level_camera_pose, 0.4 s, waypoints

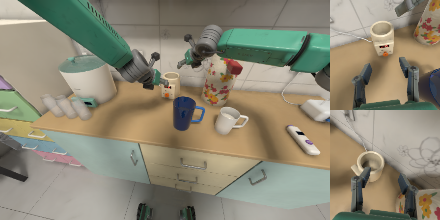R 112 221 604, -18 64 75, 95 -7 29, 68. L -28 266 486, 30 64 70, 94 -9 -32, 67. Camera 439, 0 67 74, 100 0 0
R528555401482564575595493529068 L493566371530564570594491468067

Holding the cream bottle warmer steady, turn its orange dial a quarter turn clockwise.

R527555401 L493566371530564570594491468071
